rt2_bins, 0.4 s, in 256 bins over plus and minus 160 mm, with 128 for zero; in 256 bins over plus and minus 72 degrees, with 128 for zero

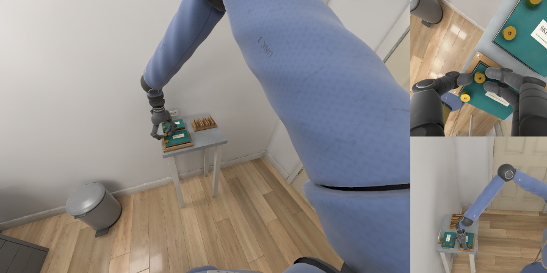R 807 144 47, 1 0 -100, 64 -77 0, 22, tips 0 -23 159, 15 22 160, -15 21 160. Base. Camera 141 -12 589, 75 -10 -65, -13 -99 0

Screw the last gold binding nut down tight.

0 128 127 127 128 128 176 217 128 128 128 128 128 128 128 128 128 128 128 128
